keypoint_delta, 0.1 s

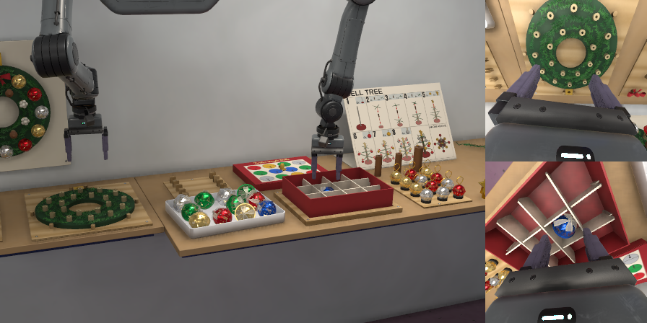R 260 715 2006, 0 100 0, -100 0 8, 62. L -458 639 1952, 0 100 0, -98 0 -18, 94. Base. Camera 818, 0 32 95, 100 0 0

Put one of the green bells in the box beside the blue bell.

R470488493499501494499500497 L499500500 B500500500
